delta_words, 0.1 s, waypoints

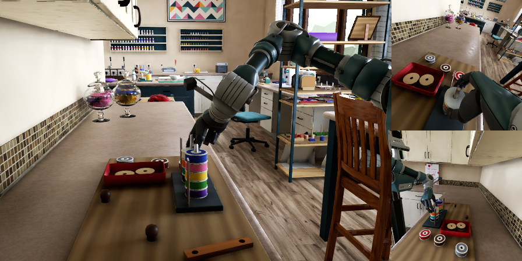R -10 255 882, -40 92 -3, -7 0 100, 49, tips 15 13 124, 24 77 125, 6 78 125, -10 43 56, -22 42 51. Base. Camera 366, 0 22 98, 100 0 0

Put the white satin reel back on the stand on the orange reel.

R left 1 near 1 tipaway 0 close 14t501506500i500497500m500497500r500500500l501499501
